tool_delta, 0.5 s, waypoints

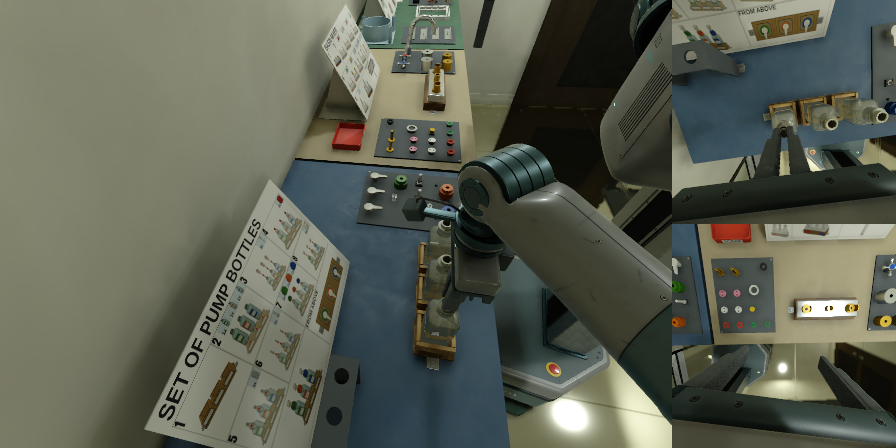R 412 385 1045, 0 100 0, 36 0 93, 128. L 158 494 240, 0 100 0, 22 0 98, 12. Base. Camera 662, -5 77 64, 100 7 0

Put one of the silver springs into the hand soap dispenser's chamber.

R500500500500500500500 L500500504500500500512 B500500500
